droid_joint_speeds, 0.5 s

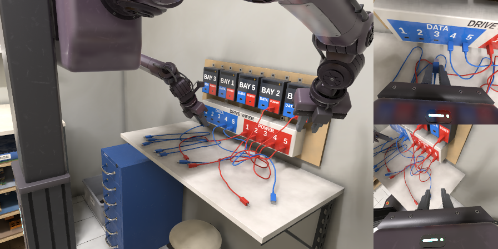R joints 79 99 -94 109 -44 18 59, 453 -393 241, 44 43 -79, 71 -71 0, 27. L joints 49 40 -84 101 -27 -59 109, 536 104 95, 63 0 -78, 0 -100 0, 15. Torso joints 859. Base. Camera -198 -737 453, 58 75 -31, 80 -59 5

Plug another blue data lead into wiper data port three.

[0.00, 0.00, 0.00, -0.01, 0.00, 0.00, 0.00, 0.76, 0.02, -0.04, 0.05, -0.12, -0.02, 0.07, -0.04, 1.00, 0.000, 0.000, 0.000, 0.000]
